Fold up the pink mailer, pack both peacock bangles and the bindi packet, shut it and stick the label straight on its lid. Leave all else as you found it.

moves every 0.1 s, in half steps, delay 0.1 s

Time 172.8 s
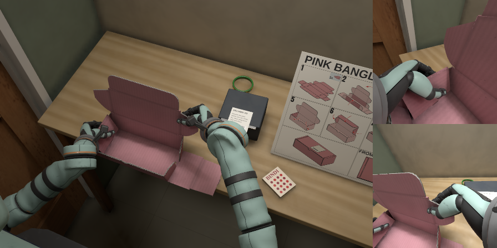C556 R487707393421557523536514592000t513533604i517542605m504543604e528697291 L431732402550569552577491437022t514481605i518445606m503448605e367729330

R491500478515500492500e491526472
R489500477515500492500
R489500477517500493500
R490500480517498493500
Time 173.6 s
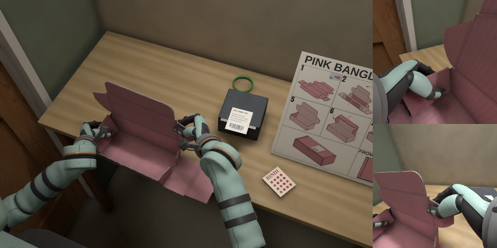C556 R485707387425557534537493593000t514534604i517543605m504542604e526704281 L430732402550569552577491437022t514481605i518445606m503447605e367729330

R496500499497500501500
R499500504490504505500
R502498507480508508500
R501498509476510509500
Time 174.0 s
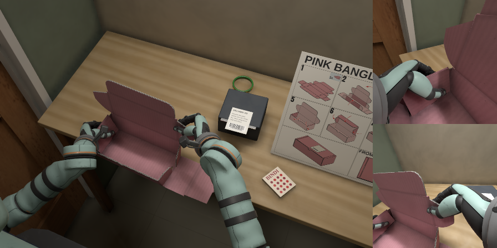C556 R485707388424557533539499592000t514534604i517543605m504542604e527703282 L431732402550569552577491437022t514481605i518445606m503447605e367729330

R503498509478510509500
R503498516485502508500
R506496521491494503500
R506496521496490501500
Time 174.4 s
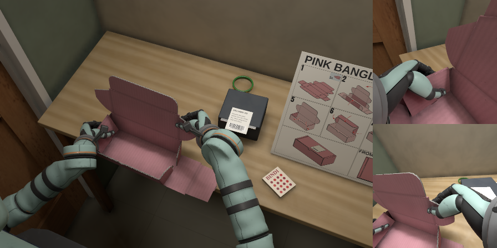C556 R487707391422556527542515590000t513533604i517543605m504543604e528699287 L431732402550569552577491437022t514481605i518445606m503447605e367729330

R502496518500490500500t502528485i499481490
R499500508
R497506501
R499510497501500498500
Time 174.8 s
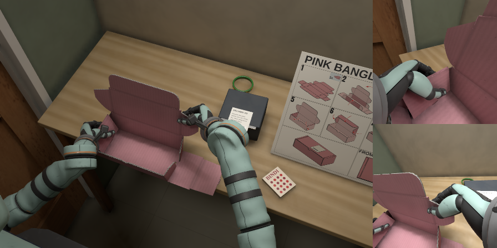C556 R488708394420556522537515592000t513534604i517543605m504543604e528697291 L431732402550569552577491437022t514481605i518445606m503448605e367729330

R497512497501500498500
hold
hold
R492510491505500497500
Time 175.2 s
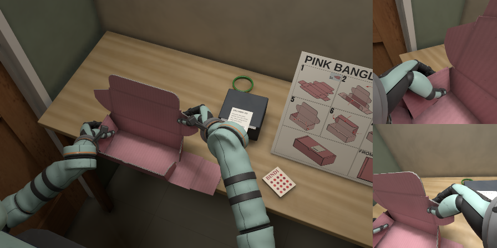C556 R488708394421556523537514592000t514534604i518543605m504543604e527698291 L431732402550569552577491437022t514481605i518446606m503448605e367729330

R489508484510500495500
R488508479511500493500t503528485
R485508480511500493500
R487510481511500493500
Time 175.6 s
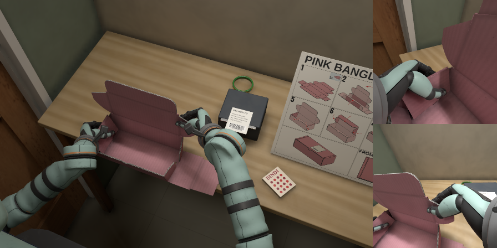C556 R486707391423557528537506593000t514534604i518543605m504543604e527700287 L431732402550569552577491437022t514481605i518446606m503448605e367729330

R487510483510500495500
R489510484510500495500
R488510485510500495500
R491510490506500496500
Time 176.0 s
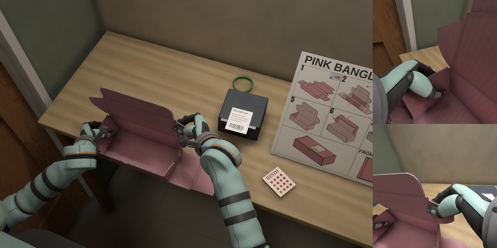C556 R485707387425557533537496593000t514534604i518543605m504543604e526703282 L431732402550569552577491437022t514481605i518446606m503448605e367729330

hold
hold
R497510503496500501500 L497496501t498496499
R496510505495500503500 L496492501500502500500t499488497i499505498m500502499
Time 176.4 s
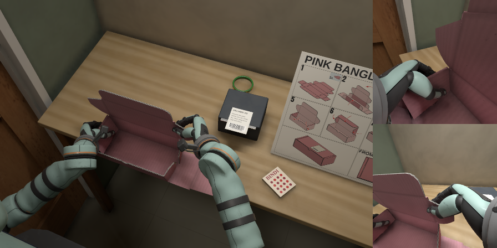C556 R485707387425557534537494593000t514534604i518543605m504543604e526704281 L430732402550569552577491437022t514481605i518446606m503448605e367729330

Lt500481495i499509497m500504498
R496510501 Lt501476492i499513495m501506497
Lt502476492i500514495m501507497
Lt502475490i500515494m501508497
